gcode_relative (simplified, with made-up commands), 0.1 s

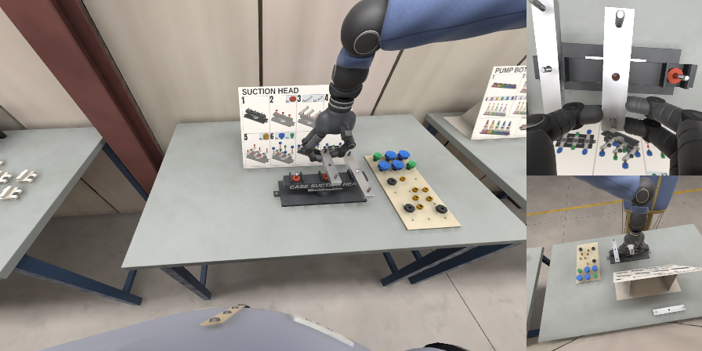R 627 -120 129, -2 -1 -100, -21 98 -1, 24, tips 0 -25 158, 15 22 160, -15 22 159. Base. Camera 133 7 576, 65 11 -76, 16 -99 0

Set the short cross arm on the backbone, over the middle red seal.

G91 G1 X-0.6 Y-0.1 Z-1.3 A-0.1 B0.2 C0.3 S9.3
